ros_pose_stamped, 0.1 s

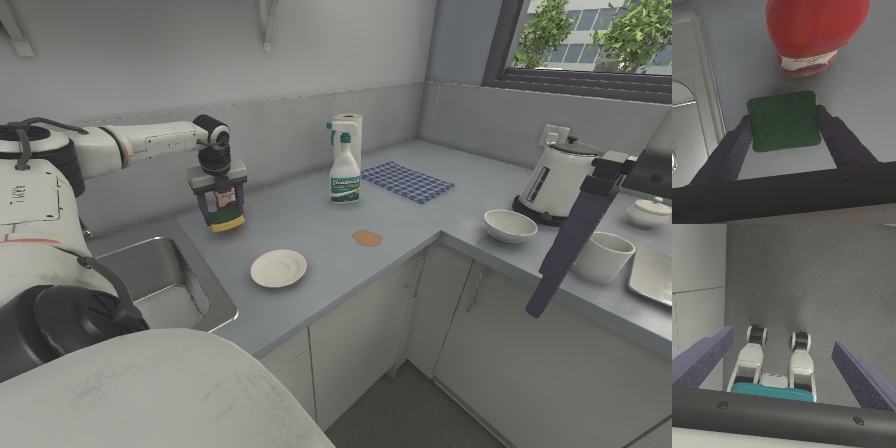R 373 7 271, 0 0 -100, 0 -100 0, 128. L 315 778 57, 2 31 -95, 100 -6 0, 78. Camera 128 68 459, 54 64 -55, 76 -65 0
right_pose: {position: {x: 0.3726, y: 0.0072, z: 0.2713}, orientation: {x: -1.000, y: 0.000, z: 0.000, w: 0.000}}
right_gripper: {position: 0.1280}
left_pose: {position: {x: 0.3150, y: 0.7778, z: 0.0566}, orientation: {x: -0.720, y: -0.675, z: -0.115, w: 0.109}}
left_gripper: {position: 0.0784}

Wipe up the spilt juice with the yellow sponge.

left_pose: {position: {x: 0.3150, y: 0.7778, z: 0.0696}, orientation: {x: -0.721, y: -0.675, z: -0.114, w: 0.109}}
left_gripper: {position: 0.0769}
